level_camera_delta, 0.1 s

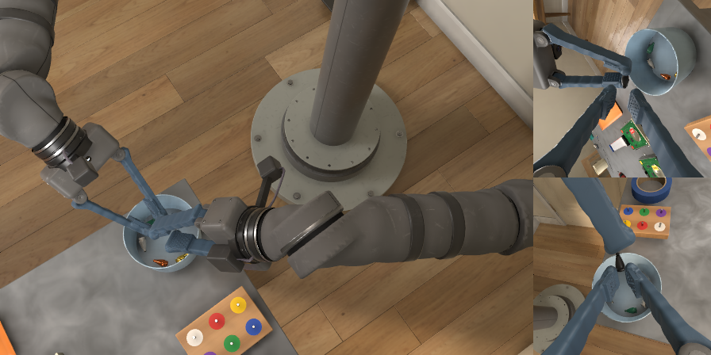R -165 734 182, 57 71 -42, -60 0 -80, 10. L -132 699 152, -76 64 14, 54 73 -41, 17. Camera 859, 1 95 32, 100 -1 0

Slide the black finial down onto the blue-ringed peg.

R500500500500500500499 L498504502
